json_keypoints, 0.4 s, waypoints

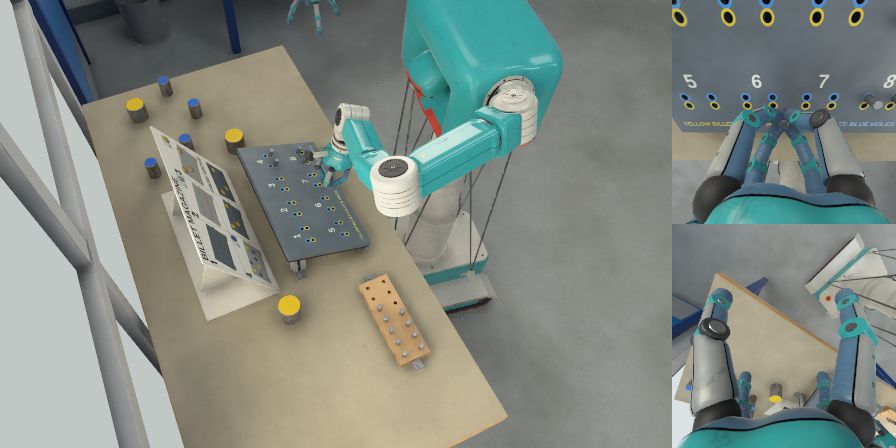R 322 -399 216, 0 0 -100, 0 100 0, 126, tips 0 -73 123, 72 0 123, 0 72 123, -72 0 123. L 411 121 107, 30 6 -95, 79 -58 21, 6, tips 0 10 122, 10 0 123, 0 -10 123, -9 0 123. Base. Camera 625 998 1303, -14 -52 -84, -97 26 0
{"right": {"points": [322.3, -398.4, 335.5, 322.2, -471.6, 215.6, 322.2, -325.5, 215.5], "thumb": [0.0, -72.6, 123.2], "index": [72.4, 0.0, 123.3], "middle": [0.0, 72.4, 123.3], "ring": [-72.4, 0.0, 123.3]}, "left": {"points": [375.2, 114.1, 221.0, 421.4, 113.3, 109.5, 400.9, 128.5, 103.9], "thumb": [0.0, 9.9, 122.5], "index": [10.2, 0.0, 122.6], "middle": [0.0, -9.5, 122.7], "ring": [-9.3, 0.0, 122.6]}, "base": [0.0, 0.0, 0.000]}

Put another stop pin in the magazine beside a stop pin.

{"right": {"points": [322.2, -398.7, 335.3, 322.1, -471.8, 215.3, 322.1, -325.7, 215.3]}, "left": {"points": [388.7, 52.9, 216.9, 437.3, 54.0, 106.7, 421.8, 65.7, 101.8], "thumb": [0.0, -6.0, 112.4], "index": [-12.7, 0.0, 107.6], "middle": [0.0, 13.5, 107.7], "ring": [13.3, 0.0, 106.8]}}
